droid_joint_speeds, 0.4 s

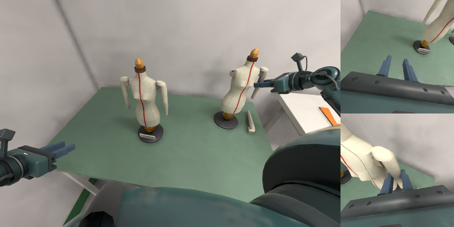R joints -25 64 41 87 -81 53 -42, 454 -598 965, 82 17 -54, 21 -98 3, 22. L joints -1 45 -5 126 -125 55 -6, 460 216 900, 67 -48 -56, -58 -81 1, 32. Torso joints 370. Base. Head -21 45. Camera 105 -29 1301, 66 -25 -71, -36 -93 0

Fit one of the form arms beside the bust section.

[-0.03, -0.01, 0.02, 0.03, -0.05, -0.02, 0.04, 0.91, 0.00, 0.00, 0.00, 0.00, 0.00, 0.00, 0.00, 0.71, 0.000, 0.000, 0.000, 0.000, 0.00, 0.00]
